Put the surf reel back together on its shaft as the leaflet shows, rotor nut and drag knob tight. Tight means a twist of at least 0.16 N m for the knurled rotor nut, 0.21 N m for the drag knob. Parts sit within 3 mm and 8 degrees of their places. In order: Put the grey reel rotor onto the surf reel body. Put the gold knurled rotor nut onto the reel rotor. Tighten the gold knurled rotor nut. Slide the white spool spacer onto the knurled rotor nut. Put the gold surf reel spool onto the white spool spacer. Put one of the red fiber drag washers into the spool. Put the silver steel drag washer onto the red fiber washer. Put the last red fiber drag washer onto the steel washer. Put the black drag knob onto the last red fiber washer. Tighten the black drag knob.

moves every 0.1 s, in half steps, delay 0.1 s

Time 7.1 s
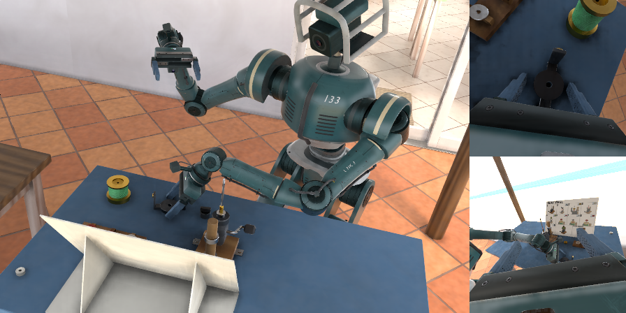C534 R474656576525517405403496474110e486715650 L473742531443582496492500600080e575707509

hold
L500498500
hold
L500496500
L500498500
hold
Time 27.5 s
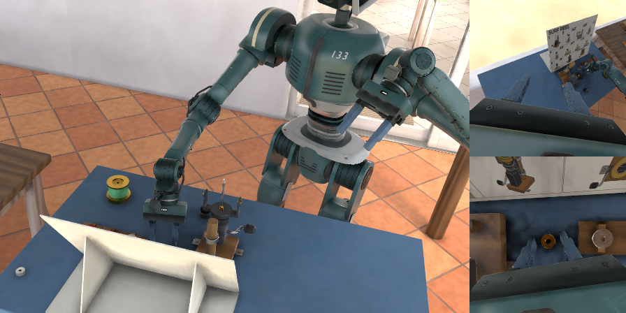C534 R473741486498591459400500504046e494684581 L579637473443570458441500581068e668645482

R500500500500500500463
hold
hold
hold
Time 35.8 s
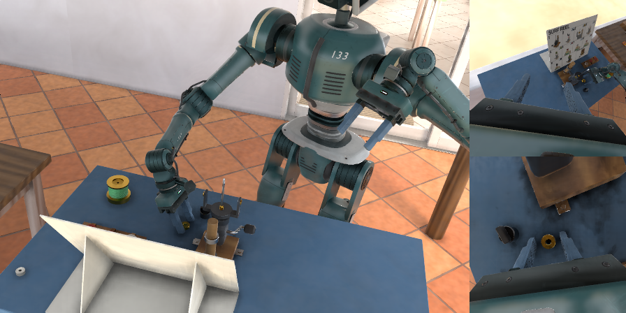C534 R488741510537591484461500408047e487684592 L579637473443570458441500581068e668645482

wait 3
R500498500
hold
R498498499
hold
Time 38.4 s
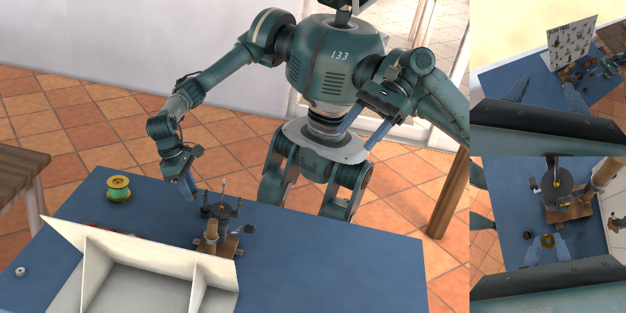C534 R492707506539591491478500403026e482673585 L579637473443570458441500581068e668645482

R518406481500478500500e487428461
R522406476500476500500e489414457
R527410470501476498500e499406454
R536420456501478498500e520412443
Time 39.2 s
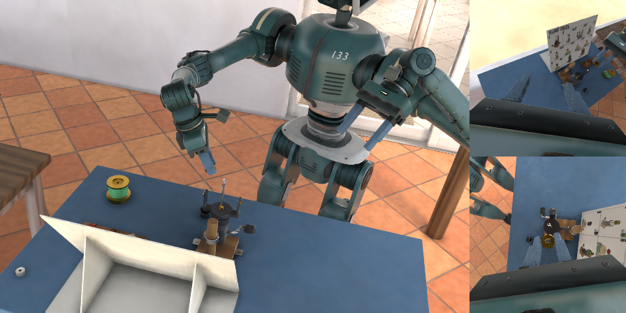C534 R504677493540591504507501400026e487644564 L579637473443570458441500581068e668645482

hold
hold
hold
R513502499
R529502498
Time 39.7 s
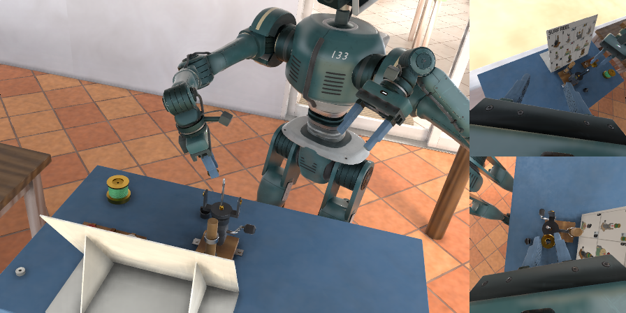C534 R505678492541591503508500400026e487645564 L579637473443570458441500581068e668645482

R535508499
R530514499
R519522501
R506528500
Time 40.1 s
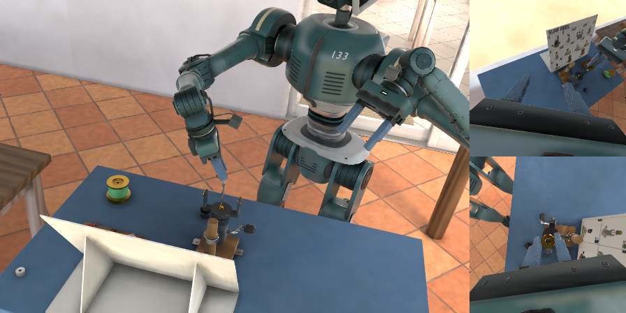C534 R511680492541591503508500400026e488647563 L579637473443570458441500581068e668645482

R500538500
R499552502
R499566502
R500574500
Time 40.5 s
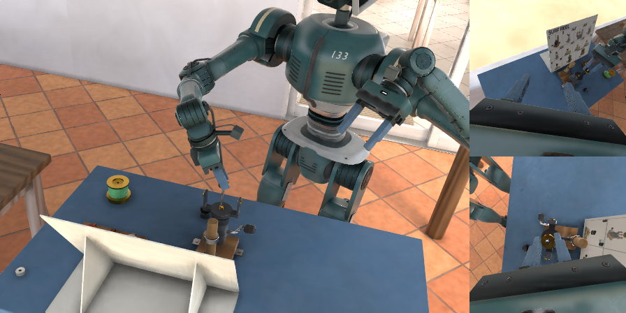C534 R512688492541591503508500400026e488652564 L579637473443570458441500581068e668645482

R500564500
R500546500
R500522500
R500506500
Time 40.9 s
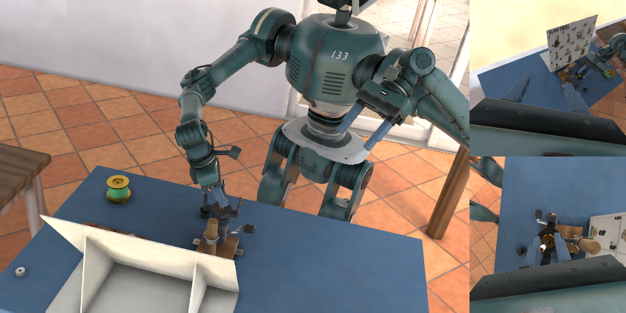C534 R512701492541591504508500400026e490657565 L579637473443570458441500581068e668645482

hold
hold
R500502500
R499506502
R501510503
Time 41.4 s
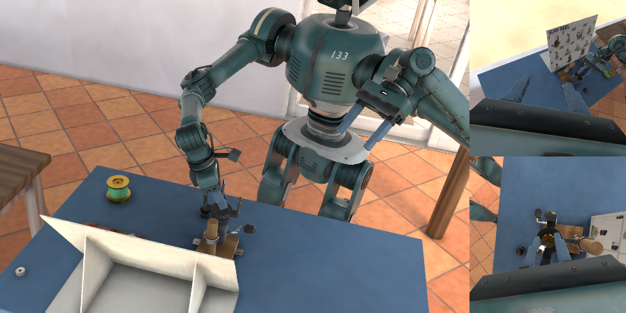C534 R512702492541591503508500400026e490658565 L578637473443570458441500581068e668645482

R502510501
R500510500
R500510500502500501500
R499512502
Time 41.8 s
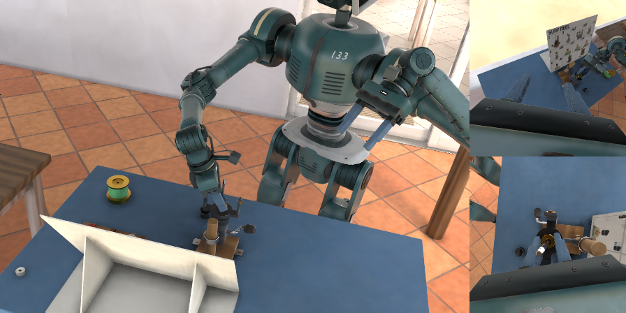C534 R512704492541591503508500400026e490659566 L578637473443570458441500581068e668645482

R500500500500500500500
hold
hold
hold
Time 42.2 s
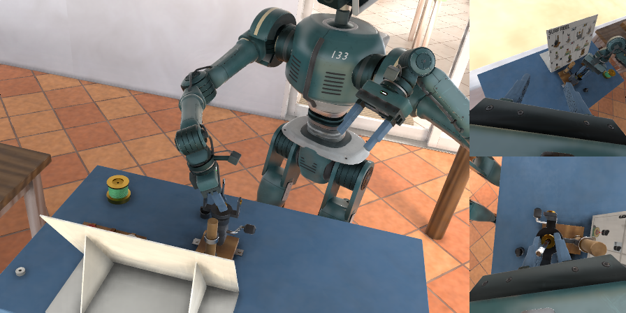C534 R512704492541591503508500400026e490659566 L578637473443570458441500581068e668645482

hold
hold
R500500500502526501500
R499502497502554501500
R500502496502580501500
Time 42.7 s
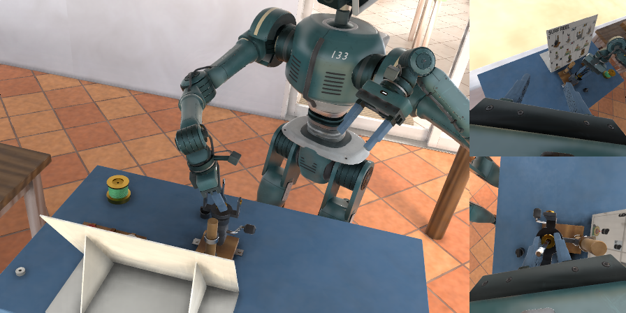C534 R512704492540591501501500400026e489659567 L579637473443570458441500581068e668645482

R498502495502598501500
R498502495502608501500
R495502496502610501500e483528543
R495502496502608501500
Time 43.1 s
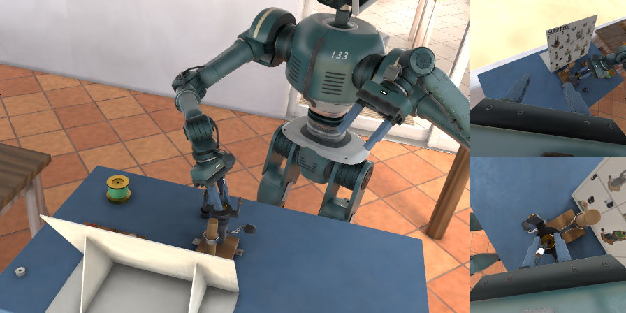C534 R512704491531592475437500422026e482665579 L579637473443570458442500581068e668645482

R494502498502608501500
R494502498500608500500
R494502498500612500500e527522481
R494502500502610501500
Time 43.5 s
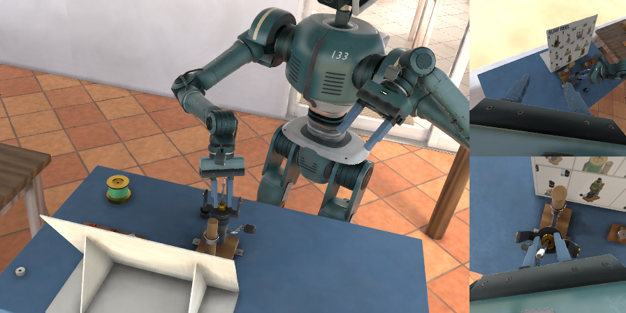C534 R511704491503592460400500491026e482669582 L579637473443570458441500581068e668645482

R494502500502610501500
R495502502502610501500e536480447
R497502503500610500500e523446440
R497504503500610500500e523430436
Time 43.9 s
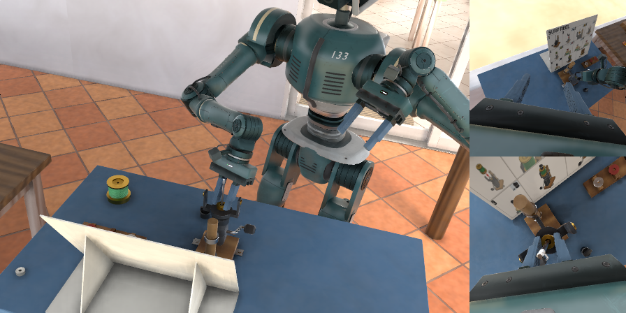C534 R510704491473592470426499567026e490670572 L579637473443570458441500581068e668645482

R499504504502610501500e534430436
R498504506502608501500e544444442
R498504506502610501500e551456451
R500502504499608502500
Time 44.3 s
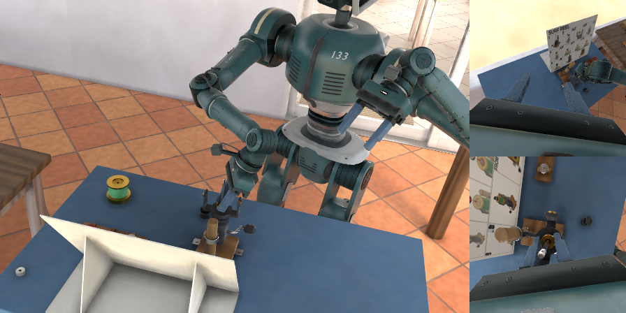C534 R510704492459591500498499600026e497656559 L579637473443570458441500581068e668645481

R500502504499606502500
R501502503500590500500
R501502503499566502500
R502502501499534502500
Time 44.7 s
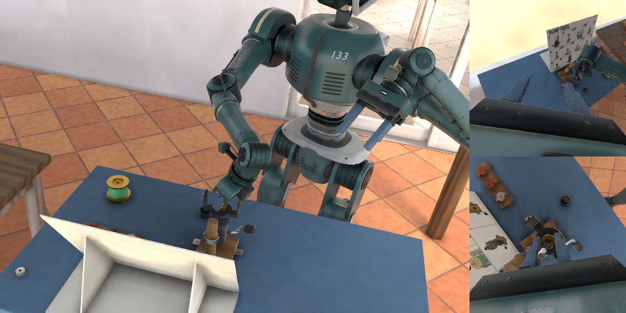C534 R510704493470591528567499574026e509653551 L579637473443570458441500581068e668645482

R500502500500512500500
hold
hold
R500502500500498500510
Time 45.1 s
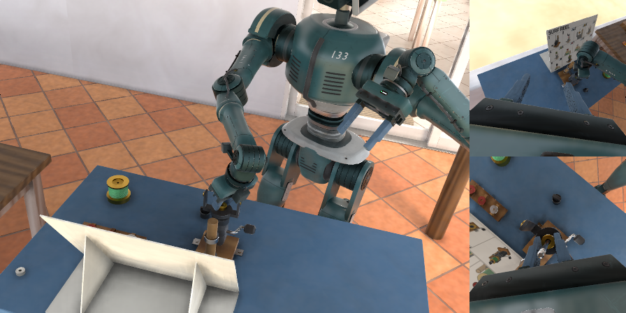C534 R510704493475591532578500562025e512652550 L579637473443570458441500581068e668645482

R500502500500498500507
hold
R500500500500500500500
R500500500500496500500
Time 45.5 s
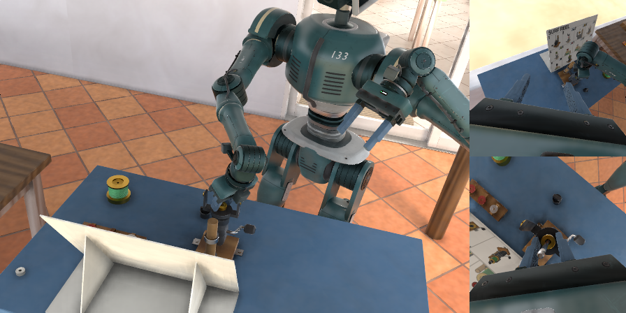C534 R510705493474591532578500563032e512652550 L579637473443570458441500581068e668645482

R499494497500474500500
R497488497498446499500
R498486495498418499500e444482523
R498490495500396500500
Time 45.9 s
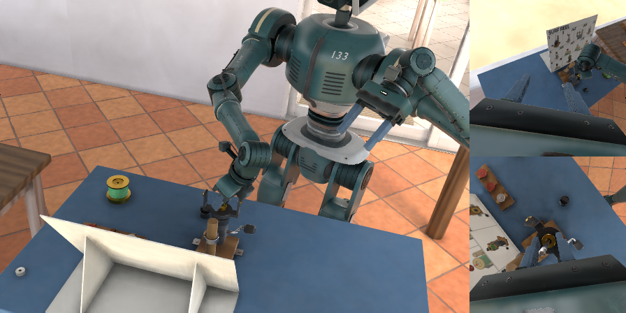C534 R510703493467591523558500582032e508652551 L579637473443570458442500581068e668645482

R500496496501386498500
R500500496501386498500
R500500496499384497500
R501500496499384497500
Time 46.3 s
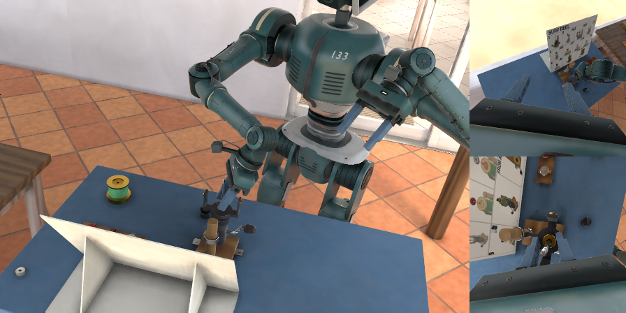C534 R510702491460591491477500597032e494648559 L579637473443570458442500581068e668645482

R503498497500386500500e437498561
R503500497500386500500
R505502498501388498500
R505500498499390497500
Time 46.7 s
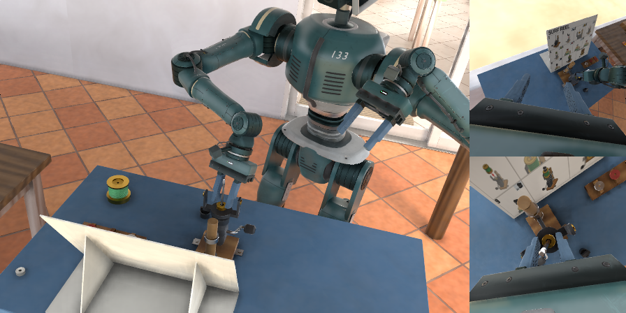C534 R510702491481591465412499547032e481647571 L579637473443570458442500581068e668645482

R505498498499394497500
R504500500498400499500
R502500501498404499500
R501500503500404500500
